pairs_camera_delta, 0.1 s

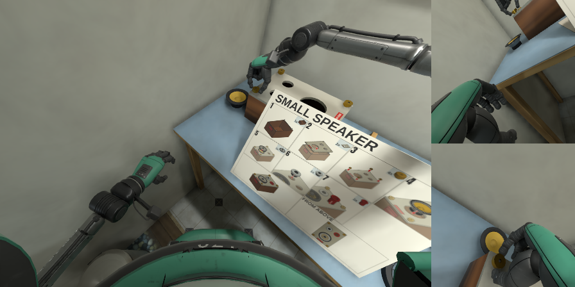R 148 -206 586, 1 56 83, -64 -63 44, 17, tips 15 24 124, 17 67 126, 7 45 69, -10 42 62, -21 40 56. L -172 93 580, 15 19 97, -34 93 -13, 46, tips 15 -17 124, 21 -77 125, 4 -77 125, -13 -77 121, -27 -79 109. Base. Head 0 50. Camera 526, -1 -56 -83

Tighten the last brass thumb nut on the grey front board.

R: position x=+0 y=+0 z=+0 grip=-8 thumb thumb_x=-14 thumb_y=+6 thumb_z=+0 index index_x=+14 index_y=-6 index_z=+0 middle middle_x=+0 middle_y=+0 middle_z=+0 ring ring_x=+0 ring_y=+0 ring_z=-1 little little_x=+0 little_y=+0 little_z=+0 | L: position x=+0 y=+0 z=+0 grip=+1 thumb thumb_x=+0 thumb_y=+0 thumb_z=+0 index index_x=+0 index_y=-1 index_z=+1 middle middle_x=+1 middle_y=+0 middle_z=+0 ring ring_x=+0 ring_y=+0 ring_z=+0 little little_x=+0 little_y=+0 little_z=+0 | base forward=+0 left=+0 turn_left=+0.0
